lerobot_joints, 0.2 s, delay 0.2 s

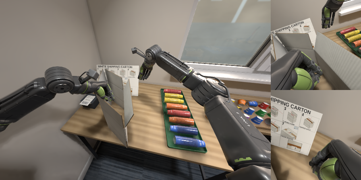R joints 90 19 -69 62 64 -79 63, 667 -85 290, -5 34 -94, 95 -26 -15, 0, tips 13 45 122, 23 51 126, 3 52 125, -13 52 121, -28 54 110. L joints 78 50 -59 122 73 -74 65, 451 91 299, -7 -40 -91, -98 21 -1, 0, tips 14 -45 121, 23 -52 126, 3 -51 125, -12 -51 121, -27 -53 109. Torso joints 415. Base. Head -5 38. Camera 111 -7 617, 79 -6 -62, -8 -100 0
{"right_j1.pos": 89.6, "right_j2.pos": 19.1, "right_j3.pos": -68.9, "right_j4.pos": 61.9, "right_j5.pos": 63.6, "right_j6.pos": -79.0, "right_j7.pos": 62.7, "right_grip.pos": 0, "right_thumb_x.pos": 12.9, "right_thumb_y.pos": 44.8, "right_thumb_z.pos": 121.5, "right_index_x.pos": 23.1, "right_index_y.pos": 50.8, "right_index_z.pos": 125.9, "right_middle_x.pos": 2.9, "right_middle_y.pos": 52.4, "right_middle_z.pos": 125.3, "right_ring_x.pos": -12.7, "right_ring_y.pos": 51.6, "right_ring_z.pos": 121.4, "right_little_x.pos": -27.7, "right_little_y.pos": 53.8, "right_little_z.pos": 109.6, "left_j1.pos": 77.9, "left_j2.pos": 50.1, "left_j3.pos": -58.9, "left_j4.pos": 121.9, "left_j5.pos": 73.3, "left_j6.pos": -74.1, "left_j7.pos": 65.3, "left_grip.pos": 0, "left_thumb_x.pos": 13.5, "left_thumb_y.pos": -45.4, "left_thumb_z.pos": 121.0, "left_index_x.pos": 23.5, "left_index_y.pos": -52.0, "left_index_z.pos": 126.0, "left_middle_x.pos": 2.8, "left_middle_y.pos": -50.8, "left_middle_z.pos": 125.3, "left_ring_x.pos": -12.5, "left_ring_y.pos": -51.5, "left_ring_z.pos": 121.3, "left_little_x.pos": -27.1, "left_little_y.pos": -53.4, "left_little_z.pos": 109.2, "t1.pos": 415.2, "forward.pos": 0.0, "left.pos": 0.0, "turn_left.pos": 0.0, "pan.pos": -4.7, "tilt.pos": 37.8}

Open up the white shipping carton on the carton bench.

{"right_j1.pos": 89.6, "right_j2.pos": 19.0, "right_j3.pos": -68.9, "right_j4.pos": 61.9, "right_j5.pos": 63.5, "right_j6.pos": -79.1, "right_j7.pos": 62.7, "right_grip.pos": 16, "right_thumb_x.pos": 13.9, "right_thumb_y.pos": 31.2, "right_thumb_z.pos": 123.3, "right_index_x.pos": 23.1, "right_index_y.pos": 64.7, "right_index_z.pos": 127.7, "right_middle_x.pos": 3.9, "right_middle_y.pos": 60.2, "right_middle_z.pos": 125.6, "right_ring_x.pos": -12.7, "right_ring_y.pos": 60.6, "right_ring_z.pos": 121.4, "right_little_x.pos": -27.8, "right_little_y.pos": 62.8, "right_little_z.pos": 109.7, "left_j1.pos": 77.8, "left_j2.pos": 50.1, "left_j3.pos": -58.9, "left_j4.pos": 121.8, "left_j5.pos": 73.2, "left_j6.pos": -74.0, "left_j7.pos": 65.3, "left_grip.pos": 18, "left_thumb_x.pos": 13.5, "left_thumb_y.pos": -30.6, "left_thumb_z.pos": 122.9, "left_index_x.pos": 23.0, "left_index_y.pos": -63.6, "left_index_z.pos": 127.5, "left_middle_x.pos": 3.7, "left_middle_y.pos": -61.4, "left_middle_z.pos": 125.6, "left_ring_x.pos": -12.5, "left_ring_y.pos": -60.5, "left_ring_z.pos": 121.3, "left_little_x.pos": -27.3, "left_little_y.pos": -62.6, "left_little_z.pos": 109.2, "t1.pos": 415.2, "forward.pos": 0.0, "left.pos": -0.1, "turn_left.pos": 0.0, "pan.pos": -4.8, "tilt.pos": 37.8}
